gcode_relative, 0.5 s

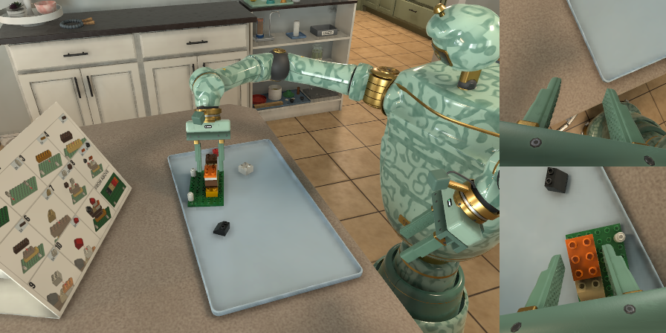R 592 -304 103, 18 38 -91, 90 -43 0, 45. L 427 195 187, 40 -41 -82, -71 -71 0, 50. Base. Camera 923 513 707, -40 -72 -57, -88 48 0

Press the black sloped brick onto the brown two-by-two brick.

T1 G91 G1 X1.2 Y2.4 Z25.3 A0.0 B0.0 C-1.0 S43.1
